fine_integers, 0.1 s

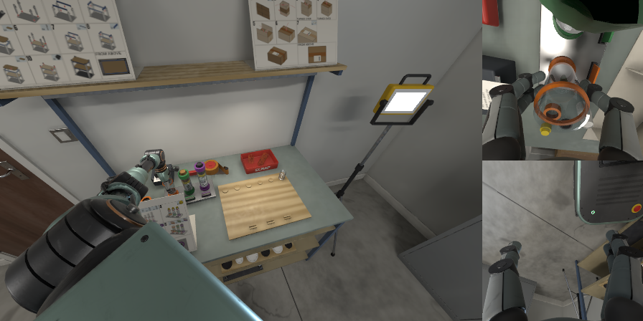R 74 -277 641, 14 -4 -99, 5 100 -4, 126, tips 0 -75 146, 12 74 147, -12 74 147. L 350 712 952, 0 0 -100, -52 -85 0, 52, tips 0 36 146, 12 -34 146, -12 -34 146. Base. Head 35 43. Camera 119 50 1699, 60 42 -69, 57 -82 0
7394,-27699,64131,649,30003,-602,12610,0,-7489,14559,1151,7366,14673,-1152,7365,14673,34990,71246,95250,30232,-8489,18,5233,0,3558,14579,1151,-3379,14602,-1151,-3391,14621,0,0,0,6122,7553

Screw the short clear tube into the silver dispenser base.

7375,-27681,64137,650,30002,-596,12610,0,-7487,14560,1152,7360,14675,-1151,7360,14675,35040,71229,95284,31392,-375,14,5216,0,3553,14586,1152,-3409,14604,-1152,-3335,14623,-8,-1,1,6101,7553
